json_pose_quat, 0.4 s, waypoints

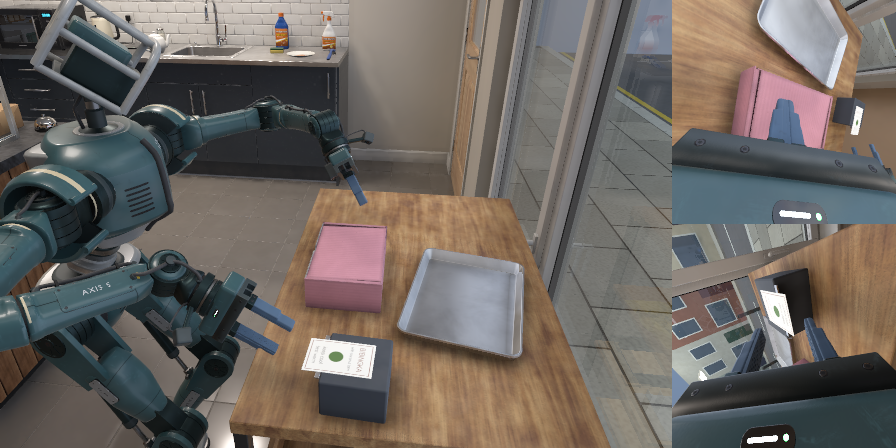R 492 -320 112, 87 -2 -49, -49 1 -87, 53. L 582 131 151, 51 -46 -73, -1 -85 53, 0. Base. Camera 681 -919 662, -13 87 -48, 99 15 0
{"right": {"position": [0.492, -0.320, 0.112], "rotation": [0.352, -0.603, 0.618, -0.360], "gripper": 0.053}, "left": {"position": [0.582, 0.131, 0.151], "rotation": [0.265, 0.927, 0.066, 0.259], "gripper": 0.000}, "base": [0.000, 0.000, 0.000]}

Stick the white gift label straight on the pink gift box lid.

{"right": {"position": [0.528, -0.315, 0.091], "rotation": [0.353, -0.604, 0.617, -0.361]}, "left": {"rotation": [0.265, 0.927, 0.067, 0.258]}}
